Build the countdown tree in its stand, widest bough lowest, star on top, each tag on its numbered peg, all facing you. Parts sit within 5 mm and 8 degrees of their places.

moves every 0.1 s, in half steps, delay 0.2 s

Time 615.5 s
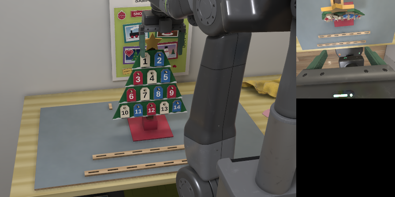C532 R509625504500600502598500520101e534558415

hold
hold
hold
hold
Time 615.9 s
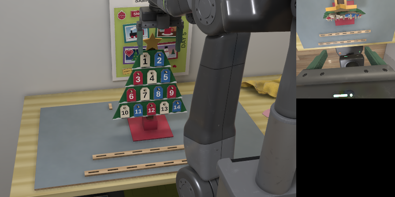C532 R508623504500600500598500520101e534558415

hold
hold
hold
hold
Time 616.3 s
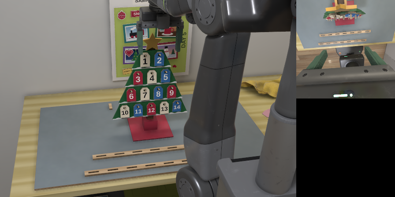C532 R507623504500600500598500520101e534558415

hold
hold
hold
hold
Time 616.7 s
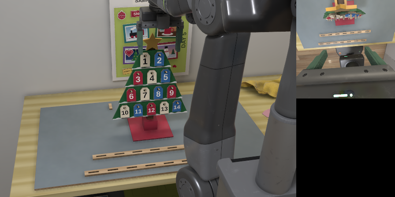C532 R507623504500600500598500520101e534558415

done
